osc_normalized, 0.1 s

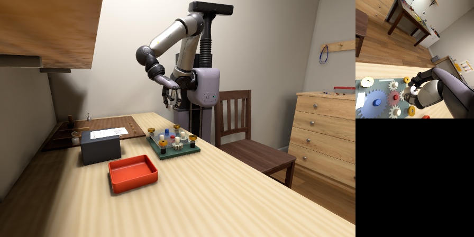R 371 -304 936, 0 -1 -100, 70 72 -1, 16, tips 13 24 104, 20 51 105, 5 55 106, -8 36 47. Base. Camera 945 -478 1043, -92 32 -25, 33 95 0

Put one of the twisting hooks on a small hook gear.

[0.019, 0.040, -0.100, 0.007, -0.002, 0.039, 0.97, 0.000, 0.000, 0.000, 0.000, 0.000, 0.000, 0.000, 0.000, 0.000, 0.000, 0.000, 0.000, 0.000, 0.000, 0.000]
